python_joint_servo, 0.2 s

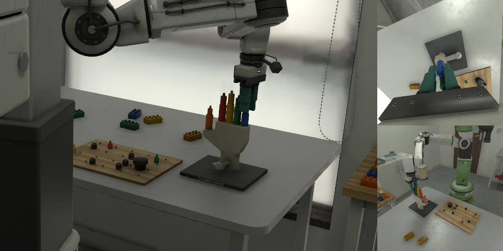R joints 71 100 -107 96 99 -72 -40, 813 -312 206, 0 0 -100, -88 47 0, 24. Torso joints 413. Base. Camera -857 -366 651, 95 12 -29, 15 -99 6
arm.servo_j([1.242, 1.745, -1.874, 1.677, 1.719, -1.252, -0.695])
arm.gripper.move(0.024)
torso.move(0.413)
base.move(0.000, 0.000, 0.000)

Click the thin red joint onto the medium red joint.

arm.servo_j([1.251, 1.782, -1.827, 1.687, 1.757, -1.293, -0.697])
